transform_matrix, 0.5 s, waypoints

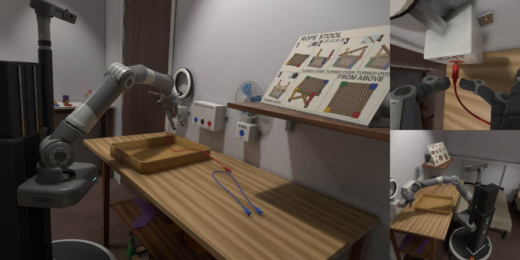R 427 705 160, 8 66 -75, 52 -67 -53, 16, tips 0 -21 158, 30 123 158, 0 18 160, -30 124 157. Base. Camera 569 -978 439, 2 98 -22, 100 0 8
matrix: 0.851 0.520 0.076 0.427 0.349 -0.666 0.660 0.705 0.394 -0.535 -0.748 0.160; gripper: 0.016; thumb: 0.000 -0.021 0.158; index: 0.030 0.123 0.158; middle: 0.000 0.018 0.160; ring: -0.030 0.124 0.157
base: 0.000 0.000 0.000

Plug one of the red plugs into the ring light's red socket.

matrix: 0.850 0.521 0.076 0.428 0.349 -0.666 0.660 0.705 0.394 -0.535 -0.747 0.160; gripper: 0.006; thumb: 0.000 -0.016 0.158; index: 0.030 0.125 0.156; middle: 0.000 0.013 0.160
